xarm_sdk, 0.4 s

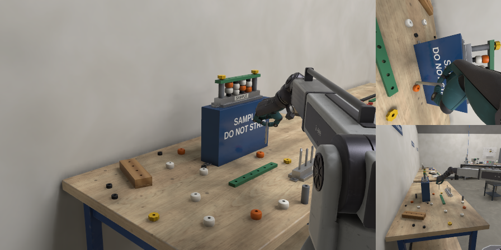R 465 -713 158, 9 -57 -82, 99 14 0, 0, tips 19 38 103, 20 57 103, 7 32 72, -8 29 66, -17 31 59. Base. Camera 37 550 526, 50 -82 -27, -85 -52 0
arm.set_servo_cartesian([465.4, -712.6, 158.5, 179.7, 35.1, 98.1])
arm.set_gripper_position(0)
arm.move_thumb(18.7, 37.9, 103.4)
arm.move_index(19.6, 56.8, 103.2)
arm.move_middle(6.7, 32.4, 72.3)
arm.move_ring(-8.3, 29.4, 66.2)
arm.move_little(-17.2, 31.1, 58.6)
base.move(0.0, 0.0, 0.0)

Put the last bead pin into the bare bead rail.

arm.set_servo_cartesian([388.6, -775.3, 150.7, 179.7, 35.0, 97.5])
arm.set_gripper_position(5)
arm.move_thumb(19.5, 42.0, 101.3)
arm.move_index(20.1, 53.8, 101.6)
arm.move_middle(6.7, 32.3, 72.1)
arm.move_ring(-8.8, 29.8, 64.5)
arm.move_little(-16.1, 30.6, 60.4)
